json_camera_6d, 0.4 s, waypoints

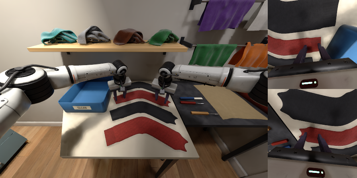R 186 75 613, 12 64 76, -86 -31 40, 50. L -97 60 633, -10 63 77, -91 26 -33, 50. Base. Head 0 38. Camera 452, 0 -79 -61
{"right": {"position": [0.186, 0.075, 0.613], "rotation": [-0.491, 0.705, -0.512, -0.862, -0.311, 0.399], "gripper": 0.050}, "left": {"position": [-0.097, 0.060, 0.633], "rotation": [0.406, 0.733, -0.546, -0.908, 0.255, -0.332], "gripper": 0.050}, "base": [0.000, 0.000, 0.000], "head": [-0.002, 0.659]}

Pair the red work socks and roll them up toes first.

{"right": {"position": [0.186, 0.081, 0.617], "rotation": [-0.492, 0.704, -0.512, -0.862, -0.311, 0.400], "gripper": 0.050}, "left": {"position": [-0.099, 0.066, 0.637], "rotation": [0.405, 0.732, -0.548, -0.909, 0.255, -0.331], "gripper": 0.050}, "base": [0.000, 0.000, 0.000], "head": [-0.003, 0.659]}
